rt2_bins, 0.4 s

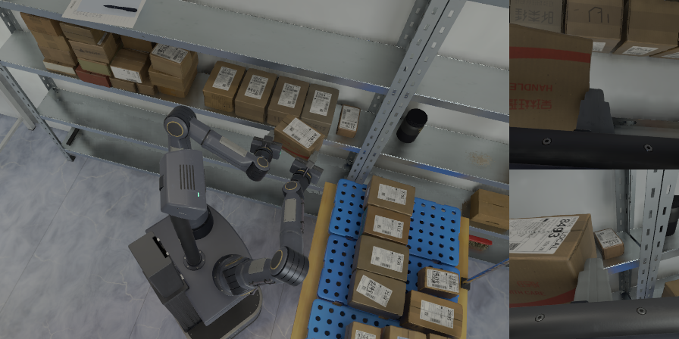R 542 -21 1258, 87 42 -24, 43 -90 -5, 0. L 464 151 1262, 75 57 -34, -60 80 1, 0. Base. Camera -148 -508 2583, 31 38 -87, 80 -60 2

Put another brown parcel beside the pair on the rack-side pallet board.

0 128 128 128 128 128 128 254 128 128 128 128 128 128 254 138 127 121
